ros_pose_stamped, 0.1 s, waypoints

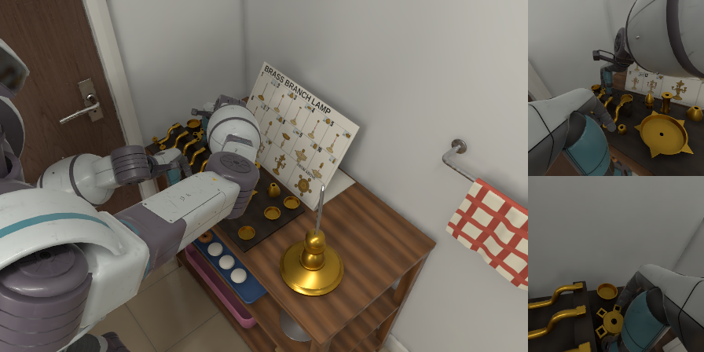R 682 424 39, -26 22 -94, 59 80 3, 34, tips 22 21 153, 22 98 154, 9 55 93. L 467 200 126, 27 -22 -94, -65 -76 -1, 42, tips 22 -15 153, 21 -100 154, 8 -55 93. Base. Camera 61 -608 1117, 44 51 -74, 76 -65 0
right_pose: {position: {x: 0.6820, y: 0.4238, z: 0.0391}, orientation: {x: -0.306, y: -0.936, z: -0.067, w: 0.161}}
right_gripper: {position: 0.0343}
right_thumb: {thumb_x: 0.0219, thumb_y: 0.0214, thumb_z: 0.1530}
right_index: {index_x: 0.0216, index_y: 0.0975, index_z: 0.1544}
right_middle: {middle_x: 0.0088, middle_y: 0.0548, middle_z: 0.0926}
left_pose: {position: {x: 0.4668, y: 0.1995, z: 0.1258}, orientation: {x: 0.924, y: -0.339, z: 0.167, w: 0.058}}
left_gripper: {position: 0.0419}
left_thumb: {thumb_x: 0.0216, thumb_y: -0.0152, thumb_z: 0.1530}
left_index: {index_x: 0.0215, index_y: -0.1005, index_z: 0.1544}
left_middle: {middle_x: 0.0085, middle_y: -0.0545, middle_z: 0.0928}
base: {forward: 0.0000, left: 0.0000, turn_left: 0.000}

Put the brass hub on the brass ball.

right_pose: {position: {x: 0.6821, y: 0.4238, z: 0.0385}, orientation: {x: -0.306, y: -0.936, z: -0.067, w: 0.161}}
right_gripper: {position: 0.0155}
right_thumb: {thumb_x: 0.0229, thumb_y: 0.0374, thumb_z: 0.1510}
right_index: {index_x: 0.0236, index_y: 0.0795, index_z: 0.1524}
right_middle: {middle_x: 0.0088, middle_y: 0.0538, middle_z: 0.0886}
left_pose: {position: {x: 0.4667, y: 0.1993, z: 0.1261}, orientation: {x: 0.924, y: -0.339, z: 0.167, w: 0.057}}
left_gripper: {position: 0.0422}
left_thumb: {thumb_x: 0.0216, thumb_y: -0.0155, thumb_z: 0.1529}
left_index: {index_x: 0.0215, index_y: -0.1003, index_z: 0.1543}
left_middle: {middle_x: 0.0085, middle_y: -0.0546, middle_z: 0.0923}
base: {forward: 0.0009, left: -0.0007, turn_left: 0.000}
